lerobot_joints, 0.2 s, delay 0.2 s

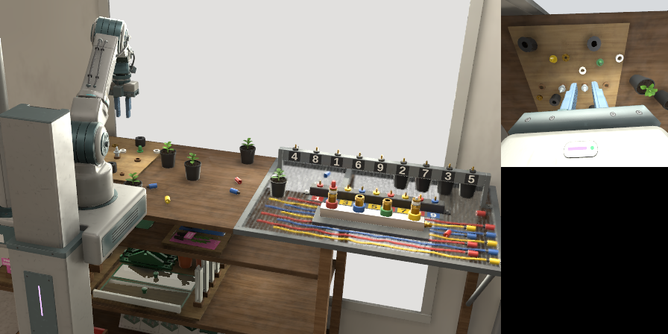R joints -10 49 11 70 -10 62 19, 667 180 157, -1 -1 -100, 7 -100 1, 27. Torso joints 595. Base. Camera -1418 -854 962, 89 23 -40, 27 -96 3
{"j1.pos": -10.2, "j2.pos": 49.3, "j3.pos": 11.4, "j4.pos": 70.2, "j5.pos": -10.1, "j6.pos": 62.0, "j7.pos": 18.6, "grip.pos": 25, "t1.pos": 595.0, "forward.pos": 0.0, "left.pos": 0.0, "turn_left.pos": 0.0}

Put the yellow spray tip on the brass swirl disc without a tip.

{"j1.pos": -18.2, "j2.pos": 61.6, "j3.pos": 10.6, "j4.pos": 53.0, "j5.pos": -10.8, "j6.pos": 66.3, "j7.pos": 23.1, "grip.pos": 25, "t1.pos": 595.0, "forward.pos": 0.0, "left.pos": 0.0, "turn_left.pos": 0.0}
